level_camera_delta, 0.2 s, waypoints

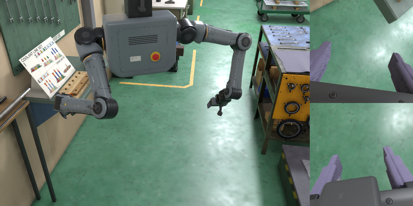R 383 1055 1629, -12 74 66, 99 5 11, 70. L -495 973 1448, -11 74 66, 81 -32 49, 94. Base. Camera 1791, 0 53 85, 100 1 0

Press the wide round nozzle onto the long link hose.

R500500500 L500500500 B500499490
